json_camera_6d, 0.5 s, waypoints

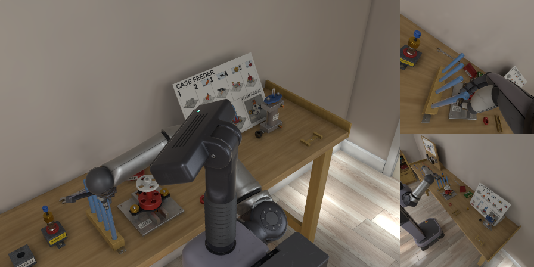R -274 204 1230, 3 80 60, -15 -59 79, 9, tips 13 28 104, 20 50 106, 5 49 106, -8 34 52. Base. Camera 1079, -3 -80 -60
{"arm": {"position": [-0.274, 0.204, 1.230], "rotation": [-0.988, 0.110, -0.106, -0.151, -0.588, 0.795], "gripper": 0.009, "thumb": [0.013, 0.028, 0.104], "index": [0.020, 0.050, 0.106], "middle": [0.005, 0.049, 0.106], "ring": [-0.008, 0.034, 0.052]}, "base": [0.000, 0.000, 0.000]}

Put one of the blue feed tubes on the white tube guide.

{"arm": {"position": [-0.234, 0.103, 1.223], "rotation": [-0.988, 0.114, -0.102, -0.150, -0.590, 0.793], "gripper": 0.000, "thumb": [0.013, 0.035, 0.102], "index": [0.019, 0.047, 0.105], "middle": [0.005, 0.045, 0.104], "ring": [-0.008, 0.034, 0.050]}, "base": [0.000, 0.000, 0.000]}
